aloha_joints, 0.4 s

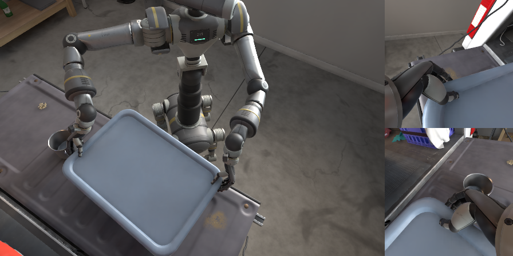R joints 99 94 -118 101 -132 61 -15, 435 -611 176, 72 -4 -70, -46 -78 -43, 28, tips 14 22 104, 21 65 105, 4 61 105, -9 36 47, -19 36 43. L joints 65 9 -67 59 -136 54 -72, 706 -64 173, 17 -75 -64, -75 -52 41, 23, tips 14 -19 105, 16 -58 106, 0 -53 107, -11 -47 102, -22 -45 91. Torso joints 361. Camera 981 -289 1132, -50 17 -85, 25 97 5
[1.135, 0.155, -1.162, 1.031, -2.369, 0.945, -1.259, 0.29, 0.014, -0.019, 0.105, 0.016, -0.058, 0.106, 0.000, -0.053, 0.107, -0.011, -0.047, 0.102, -0.022, -0.045, 0.091, 1.720, 1.641, -2.065, 1.757, -2.305, 1.062, -0.255, 0.35, 0.014, 0.022, 0.104, 0.021, 0.065, 0.105, 0.004, 0.061, 0.105, -0.009, 0.036, 0.047, -0.019, 0.036, 0.043, 0.361]

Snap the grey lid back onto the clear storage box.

[1.129, 0.160, -1.169, 1.039, -2.383, 0.936, -1.262, 0.10, 0.012, -0.064, 0.082, 0.017, -0.027, 0.093, 0.005, -0.032, 0.095, -0.010, -0.043, 0.101, -0.022, -0.046, 0.091, 1.715, 1.648, -2.069, 1.760, -2.318, 1.036, -0.255, 0.17, 0.012, 0.060, 0.085, 0.018, 0.039, 0.098, 0.005, 0.042, 0.096, -0.009, 0.036, 0.047, -0.018, 0.036, 0.043, 0.362]
